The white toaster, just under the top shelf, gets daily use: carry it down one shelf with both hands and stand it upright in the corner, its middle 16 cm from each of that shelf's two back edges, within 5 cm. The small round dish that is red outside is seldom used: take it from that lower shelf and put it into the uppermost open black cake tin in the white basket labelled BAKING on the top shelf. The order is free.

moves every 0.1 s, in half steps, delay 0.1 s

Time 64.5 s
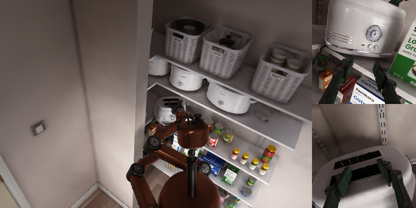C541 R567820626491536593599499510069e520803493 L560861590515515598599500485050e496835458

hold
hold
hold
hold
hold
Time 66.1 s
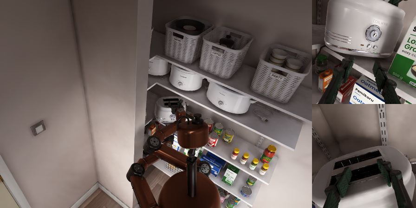C541 R567820626490536593599500510069e520804493 L561861590515515598599500485050e496835458

R503468485514502502500 L510562432500506500500e461536477
R500466478514504502500 L509576418500508500500e456546471
R496474471513506502460 L510584411500508500500e456554467
R493484447507510501460e485514436 L511588409500508500500e457562464
R489492427503514501460e483512407 L512588406500508500500e461564464
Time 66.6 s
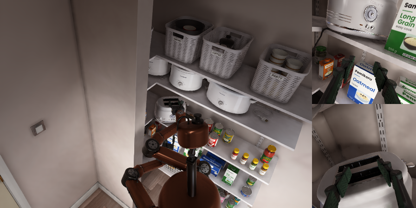C541 R567815622492527596600500508068e518808489 L563875575520515597598500480050e487843453

R486496408500518500460e487512380 L512584410500508500500e465562464
R485500402500522500460e493514366 L511576418500508500500e473558465
R486504404500524500460e503510363 L510560436500506500500e481546472
R490512411498524501464 L506542456500504500500e487532480
R503530431494528501500e523478396 L503524476e493516490
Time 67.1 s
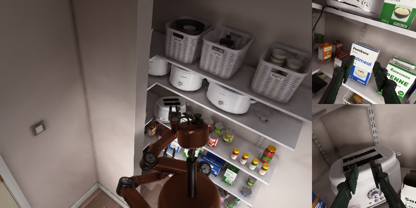C541 R564814602506525597600500494027e516811462 L565893555525515596597500475050e479857445

R516550453489532501500e528452427 L502510490500502500500e495504496
R527570479486534503500e525440467 Le499500498
R532584492486534503500e519442502
R530592502488528504500e505468522
R523598506490520503500e492506531
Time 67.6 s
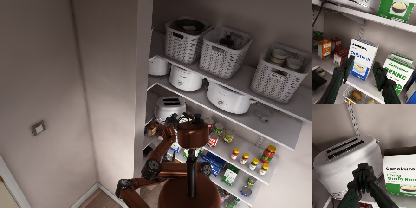C541 R568826592528532590595501470000e520804448 L565897552526515595596500473050e479859444

R515602508494512501500e477562534
R510602511e471596526
R508596516
R508586520
R512564528
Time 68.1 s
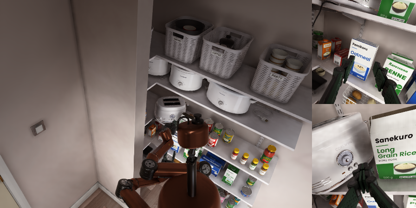C541 R571849595537536586592500461000e515818455 L565897552526515595596500473050e478859443

R512544532
R509524536500498500500
R503512537500496500500
R493504542500492500500
R483500545500488500500e498520539
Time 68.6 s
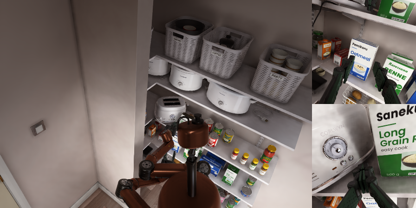C541 R573860602536536586592500461000e513832464 L565897552526515595596500473050e479859444

R477498548500486500500
R472498551501486502500
R468500560500486500500
R462502562500484500500
R463504560502482499500e502524544
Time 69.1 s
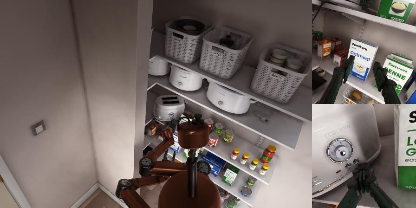C541 R570859612528537589595500469000e513835473 L566896552526515595596500473050e479859443

R462504562500482500500e503522550
R464504566500482500500e505516554
R464504566498484501500e506514555
R467504562498484501500e507510553
R466504556500484500500e508512546
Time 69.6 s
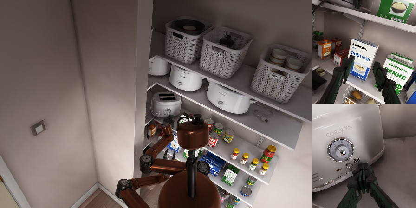C541 R563859624518536592598500481000e514840483 L565896552526515595596500473050e478859443

R471504549500486500500e508508541
R477504539500490500500e507508530
R484504526
hold
hold
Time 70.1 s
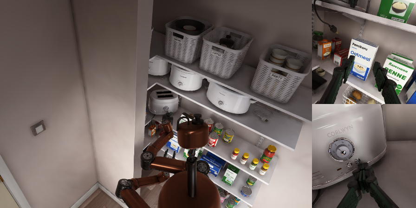C541 R559859632511535593599500488000e515842490 L565896552526515595596500473050e478859444

hold
hold
hold
L499502503
hold
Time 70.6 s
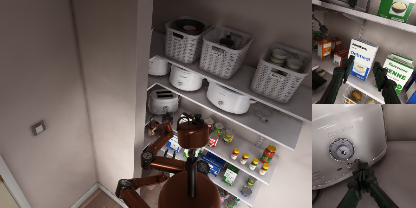C541 R558859632511535593599500488000e515842490 L565896552526515595596500473049e478859444

hold
hold
hold
hold
hold
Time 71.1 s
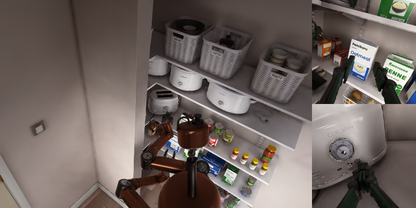C541 R558859632511535593599500488000e515842490 L565897552526515595596500473050e479859444

hold
hold
hold
hold
hold
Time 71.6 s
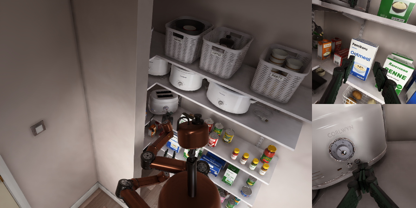C541 R558859632511535593599500488000e515842490 L565897552526515595596500473050e479859444

hold
hold
hold
hold
hold
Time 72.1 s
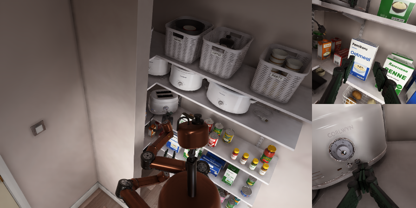C541 R558859632511535593599500488000e515842490 L565897552526515595596500473050e479859444

hold
hold
hold
hold
hold
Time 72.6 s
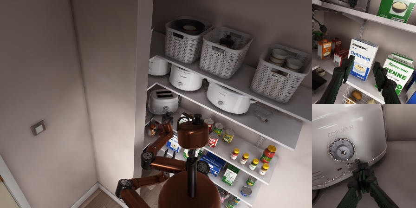C541 R558859632511535593599500488000e515842490 L565897552526515595596500473050e479859444

hold
hold
R497506499
R503506492498502501500
R518506486498510501500e499504489
